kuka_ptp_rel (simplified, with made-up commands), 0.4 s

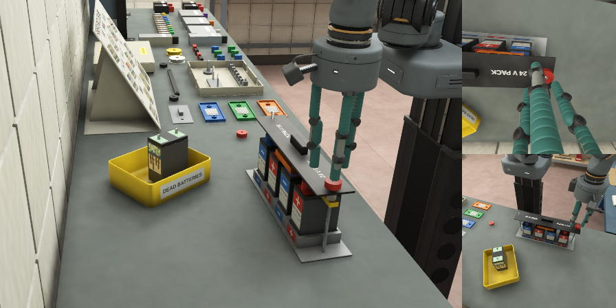R joints -52 2 44 71 -21 77 158, 446 470 172, 0 0 -100, -77 63 0, 42. Torso joints 852. Camera 779 1178 561, -20 -87 -45, -98 21 4

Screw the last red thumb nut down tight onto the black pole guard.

PTP_REL {A1 5.46, A2 -0.21, A3 -11.32, A4 18.77, A5 3.20, A6 -9.00, A7 -17.67}
